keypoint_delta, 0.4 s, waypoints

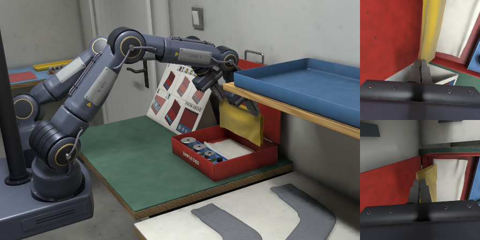R 218 475 1434, 45 86 24, -76 50 -41, 2. L 119 471 1616, 44 87 24, -76 50 -41, 2. Base. Camera 1514, -2 32 95, 100 6 0

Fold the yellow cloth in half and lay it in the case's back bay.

R530541517503496502511492506 L530542519513493506506495502 B500500500
